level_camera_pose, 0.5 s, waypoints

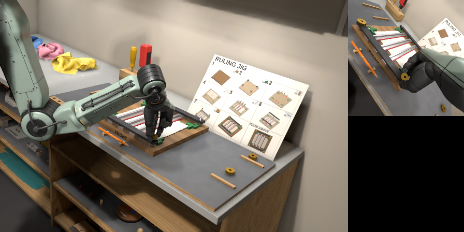R -3 565 1059, -1 100 -1, 33 1 94, 24, tips 19 34 149, 31 77 150, 8 78 150, -13 48 79. Base. Camera 1406, 5 42 91, 99 -12 0
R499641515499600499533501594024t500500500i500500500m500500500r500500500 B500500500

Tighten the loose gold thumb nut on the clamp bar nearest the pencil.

R499642515499600499585501552006t502512497i499494499m500494497r500500494
